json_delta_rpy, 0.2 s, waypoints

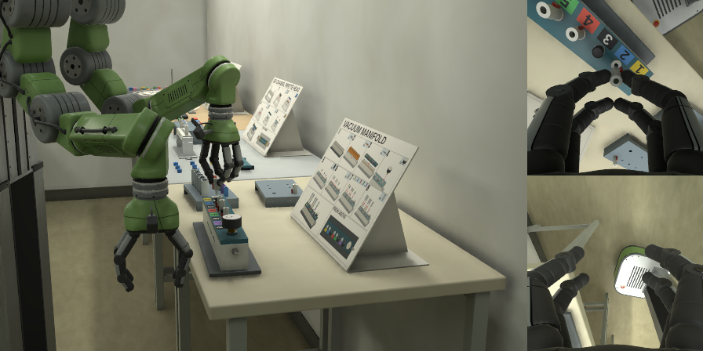R 367 -462 934, 0 0 -100, -96 -27 0, 68, tips 18 -42 146, 18 42 146, -18 42 146, -18 -42 147. L 419 51 990, 0 0 -100, -83 56 0, 9, tips 19 13 147, 18 -12 147, -18 -9 144, -18 7 144. Base. Camera 634 -1548 1384, -7 97 -23, 100 7 0

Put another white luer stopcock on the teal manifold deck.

{"right": {"position": {"x": -0.1, "y": 0.7, "z": 0.6}, "thumb": {"thumb_x": 0.0, "thumb_y": -0.2, "thumb_z": 0.0}, "index": {"index_x": 0.0, "index_y": 0.8, "index_z": 0.0}, "middle": {"middle_x": 0.0, "middle_y": 0.3, "middle_z": 0.0}, "ring": {"ring_x": 0.0, "ring_y": -0.7, "ring_z": 0.0}}, "left": {"position": {"x": -2.1, "y": 1.9, "z": -8.0}, "rotation": {"roll": 0.1, "pitch": 0.1, "yaw": 5.5}, "grip": 0.00, "thumb": {"thumb_x": 0.0, "thumb_y": -4.3, "thumb_z": -1.9}, "index": {"index_x": 0.0, "index_y": 6.4, "index_z": -2.2}, "middle": {"middle_x": 0.0, "middle_y": 0.1, "middle_z": -0.1}, "ring": {"ring_x": 0.0, "ring_y": -0.3, "ring_z": -0.4}}, "base": {"forward": -0.6, "left": 0.0, "turn_left": 0.0}}
